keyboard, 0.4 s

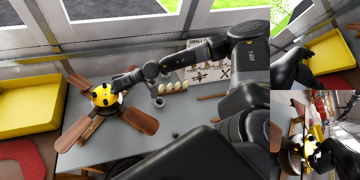R -96 480 362, -44 83 34, -82 -22 -53, 6, tips 15 32 124, 16 62 125, 7 44 62, -10 43 56, -22 42 51. L -522 318 160, 0 100 0, 47 0 -88, 96, tips 15 12 123, 21 -106 124, 4 -106 125, -13 -107 122, -28 -104 102. Base. Head -28 52. Camera 643, 0 79 61, 100 0 0

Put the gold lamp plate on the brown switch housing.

R> r1 z9 thumb -2 -18 3 index -1 18 3 middle 0 0 2 ring 0 -1 1 little 0 -1 1
